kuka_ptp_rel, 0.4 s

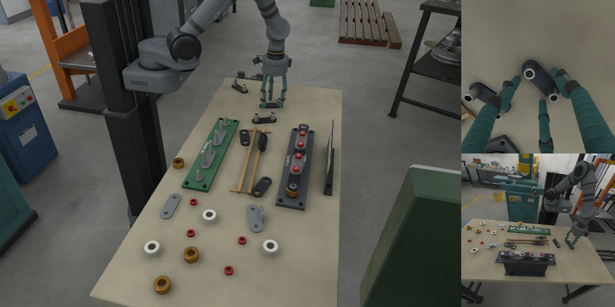R joints 26 -58 38 114 -8 33 5, 494 108 874, 0 0 -100, -30 95 0, 68. Torso joints 775. Base. Camera 652 -1127 1581, -21 76 -62, 97 26 -1

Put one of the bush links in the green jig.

PTP_REL {A1 0.11, A2 -0.27, A3 1.18, A4 0.18, A5 0.13, A6 -1.92, A7 0.45}
